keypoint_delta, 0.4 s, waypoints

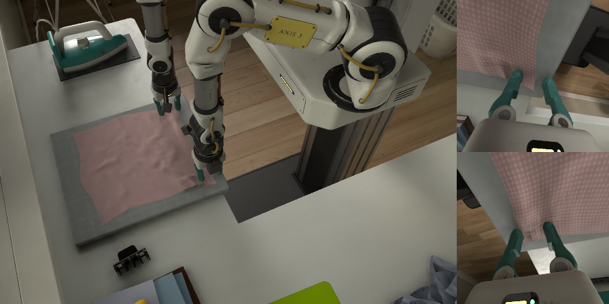R -165 923 793, 0 100 0, -92 0 -40, 33. L -42 921 573, 0 100 0, 92 0 40, 33. Camera 956, 1 82 57, 100 -1 0

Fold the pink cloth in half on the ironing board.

R501481500499499500499499500 L491483496
